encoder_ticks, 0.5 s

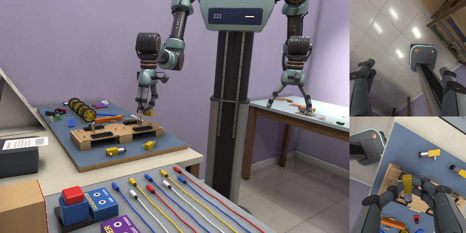R joints 12 4 96 4 -109 12, 479 -259 136, 0 0 -100, 98 -20 0, 14, tips 0 -16 145, 12 15 146, -12 15 146. L joints -28 8 137 8 -108 96, 257 254 147, 0 0 -100, 0 -100 0, 126, tips 0 75 145, 12 -74 147, -12 -74 147. Torso joints 934. Base. Camera 1397 87 379, -93 -25 -27, -27 96 4
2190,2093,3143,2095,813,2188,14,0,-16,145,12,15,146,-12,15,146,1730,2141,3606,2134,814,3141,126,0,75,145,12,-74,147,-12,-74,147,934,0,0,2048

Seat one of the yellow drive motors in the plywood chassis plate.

2086,2255,3241,2268,823,1675,1,0,-2,138,12,3,142,-12,3,142,1731,2141,3606,2133,814,3140,126,0,75,145,12,-74,147,-12,-74,147,934,0,0,2048
